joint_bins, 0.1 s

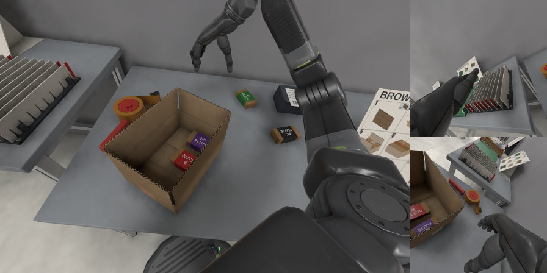R joints 81 55 -35 94 86 -103 -13, 505 -325 234, -10 -13 -99, 70 70 -16, 87, tips 15 -4 125, 21 98 126, 4 98 125, -13 98 122, -27 96 106. L joints 48 67 -15 129 52 -67 37, 516 291 251, 49 -9 -87, -86 15 -49, 24, tips 56 -104 74, 23 -137 104, 4 -148 107, -16 -136 106, -36 -113 96. Torso joints 188. Base. Head -32 46. Camera 136 -43 502, 47 -37 -80, -52 -85 8

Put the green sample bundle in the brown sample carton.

123 131 129 117 131 128 101 231 128 128 128 128 128 128 128 128 128 128 128 128 128 128 128 128 128 128 128 128 128 128 63 128 128 128 128 128 128 128 128 128 128 128 128 128 128 128 128 128 128 128 128 128
